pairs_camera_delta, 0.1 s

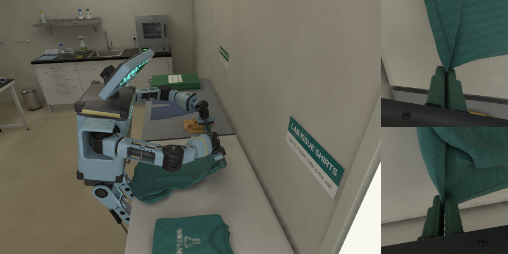R 192 225 1420, 40 78 48, -10 -49 87, 4. L 135 30 1754, 27 82 50, -95 13 30, 3. Base. Camera 1042, -3 -87 -50

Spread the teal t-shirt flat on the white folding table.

R: position x=+3 y=-9 z=-29 rotation rx=-0.1 ry=+0.8 rz=-1.4 grip=+1 | L: position x=+10 y=-18 z=-16 rotation rx=+2.1 ry=+5.8 rz=-0.1 grip=+2 | base forward=+0 left=+0 turn_left=+0.0
